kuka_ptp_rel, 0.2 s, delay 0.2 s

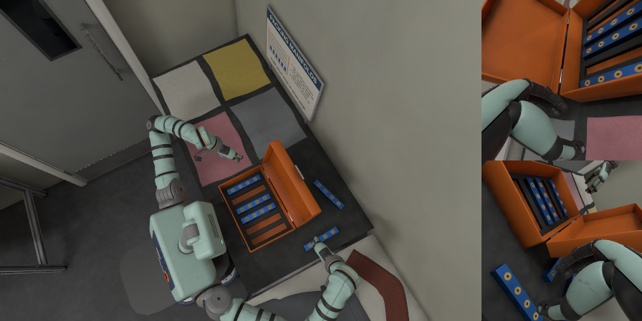R joints 98 73 -32 86 156 -116 -18, 577 -234 161, 26 3 -97, -14 99 0, 44, tips 13 11 105, 18 68 105, 3 68 106. L joints 49 100 17 129 139 -95 37, 438 257 137, 13 12 -98, -69 73 0, 43, tips 12 -11 104, 18 -67 105, 4 -67 105. Torso joints 77. Base. Camera 359 -184 1319, 9 33 -94, 90 -44 -7

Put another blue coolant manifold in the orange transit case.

R: PTP_REL {A1 -0.62, A2 -2.19, A3 -1.17, A4 -1.59, A5 -1.93, A6 0.69, A7 -0.05}
R: GRIP(43.4)
L: GRIP(43.6)
SET_base({forward -0.1, left 0.3, turn_left -0.03})
